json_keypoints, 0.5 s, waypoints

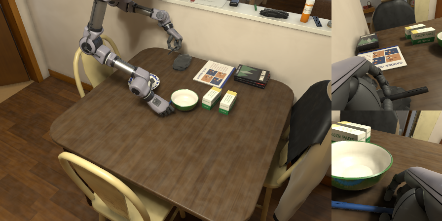R 303 -260 748, 14 39 -91, 94 -34 0, 11, tips 17 28 108, 23 65 109, 5 43 75, -11 40 66, -27 38 60. L 207 183 858, 0 -40 -92, -100 1 0, 0, tips 17 -34 108, 21 -52 110, 5 -45 62, -12 -43 56, -28 -40 51. Base. Camera 659 -1321 1752, -24 71 -67, 95 32 0
{"right": {"points": [287.0, -306.6, 857.1, 288.8, -254.8, 747.8, 318.1, -265.3, 747.7], "thumb": [16.7, 27.8, 107.9], "index": [22.5, 64.8, 109.4], "middle": [5.0, 43.2, 74.6], "ring": [-11.3, 40.1, 66.0], "little": [-27.1, 37.7, 59.6]}, "left": {"points": [207.8, 231.1, 967.5, 197.2, 183.0, 857.7, 217.2, 182.8, 857.6], "thumb": [16.7, -33.8, 107.6], "index": [21.3, -52.2, 110.0], "middle": [5.0, -44.7, 62.3], "ring": [-11.8, -42.9, 55.5], "little": [-27.7, -40.1, 50.5]}, "base": [0.0, 0.0, 0.000]}

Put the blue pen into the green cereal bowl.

{"right": {"points": [287.0, -306.2, 855.3, 292.0, -255.8, 745.8, 314.5, -263.8, 745.8], "thumb": [15.9, 32.9, 107.8], "index": [22.5, 59.8, 109.4], "middle": [5.0, 43.2, 74.7], "ring": [-11.4, 39.5, 65.8], "little": [-27.1, 37.7, 60.3]}, "left": {"points": [207.5, 231.5, 967.5, 196.8, 183.4, 857.6, 217.1, 183.3, 857.6], "thumb": [18.4, -43.6, 102.9], "index": [20.3, -43.1, 104.0], "middle": [5.0, -44.7, 62.2], "ring": [-11.6, -43.0, 55.5], "little": [-27.5, -39.9, 50.9]}, "base": [0.1, -0.1, 0.000]}
